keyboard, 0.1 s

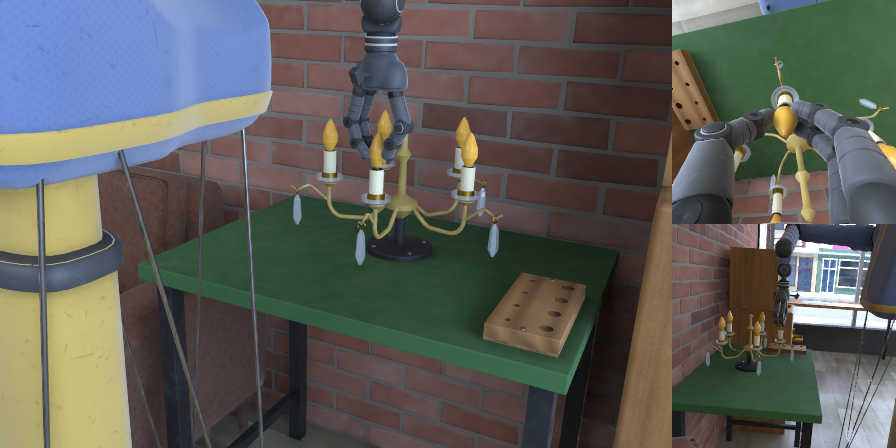R 85 262 1248, 1 100 -1, -74 1 67, 21, tips 0 -23 176, 15 19 177, -15 22 177. Base. Camera 520, 1 32 95, 100 -2 0

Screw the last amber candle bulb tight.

> a1 e10 x14
